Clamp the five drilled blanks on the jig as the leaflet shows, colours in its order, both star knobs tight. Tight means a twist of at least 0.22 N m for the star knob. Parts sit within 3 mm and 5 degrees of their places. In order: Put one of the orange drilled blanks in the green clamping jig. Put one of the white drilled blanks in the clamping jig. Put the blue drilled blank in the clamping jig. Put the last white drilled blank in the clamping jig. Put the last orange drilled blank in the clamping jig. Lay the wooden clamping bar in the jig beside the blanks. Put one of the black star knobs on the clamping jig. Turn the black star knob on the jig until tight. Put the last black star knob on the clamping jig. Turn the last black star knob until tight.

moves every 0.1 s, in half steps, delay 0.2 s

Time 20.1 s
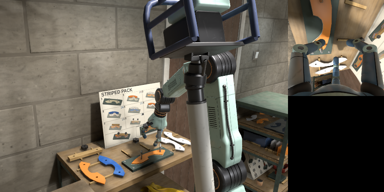C516 R516634539477592532481464591062t500461647i534520647m467519647e564531451

R550520553493558517500
R548532553476558509500
R547538555461558500500
R547540558450558494500
R547538555448556490500
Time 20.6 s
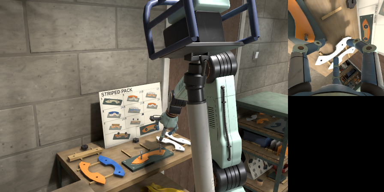C516 R530637554483591539538470587062t500461647i534519647m467519647e559534463

R541534549452552491500
R530526536466538491500
R518516520479524492500
R508506507
R502502501498502499500
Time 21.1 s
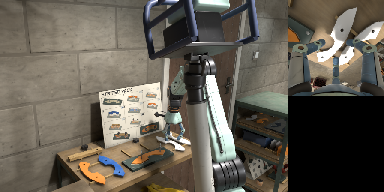C516 R541646565499600502573499569062t500461647i534519647m467519647e555544489

hold
hold
R500508500
R500516500500498500500
R500524500
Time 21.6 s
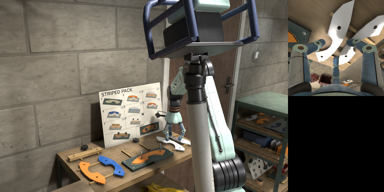C516 R541647565500600500575500567062t500461647i534519647m467519647e554544490

R500528500
R500524500
R501518498
R501510498
hold
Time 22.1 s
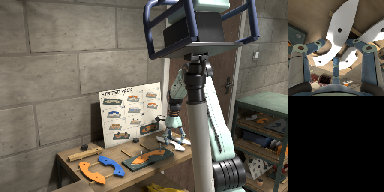C516 R542654565500600500574500567062t500461647i534519647m467519647e554546492

hold
Rt500505500i495497500m504498500
hold
Rt500505500i495497500m504498500
Rt500505500i495497500m504497500
Rt500505500i495497500m504497500
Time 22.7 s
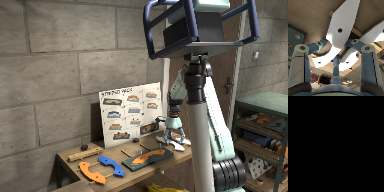C516 R542654565500600500574500567052t500466646i529517647m470517646e554546492

Rt500505500i495497500m504498500
Rt500505500i495497499m504498500
Rt500505500i495497499m504498500
Rt500505500i495497500m504498500
Rt500505500m504498500
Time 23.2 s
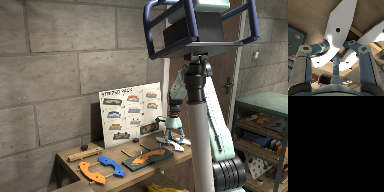C516 R542654565500600500574500567039t500473646i523513646m475514646e554546492

Rt500505500i501500500m504498500
Rt500505500i501501500m504497500
Rt500500499m501499500
Rt500505498i491495497m505496498
Rt500509496i487492495m510493495
Rt500507498i491494497m507495497
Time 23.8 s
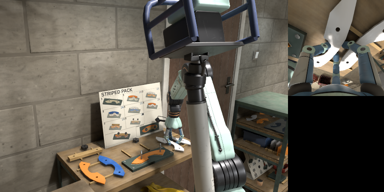C516 R542654565500600500574500567032t500477647i521513647m480513647e554546492

R500498500t500508497m506495497
R500486500t500510496i498494498m503494498
R498470499500498500500i496493497m504493497
R490444489500486500500t500511495
R477424475500472500500i497493497m504493497
